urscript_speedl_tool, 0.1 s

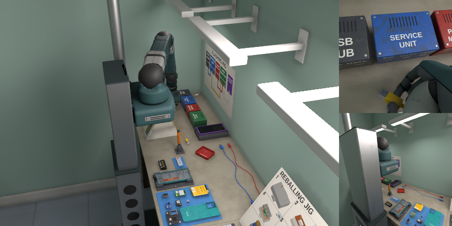R -23 1057 1880, -45 74 51, 64 66 -39, 4, tips 18 33 107, 18 59 108, 6 45 62. Base. Camera 1095, -1 52 85, 100 3 0

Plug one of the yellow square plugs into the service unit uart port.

speedl(in_tool([0.025, -0.011, -0.008, -0.24, 0.24, 0.83]), a=5)
rq_move(255)
set_thumb([0.000, 0.000, 0.000])
set_index([0.000, 0.000, 0.000])
set_middle([0.000, 0.000, 0.000])
set_base([0.000, 0.000, 0.00])
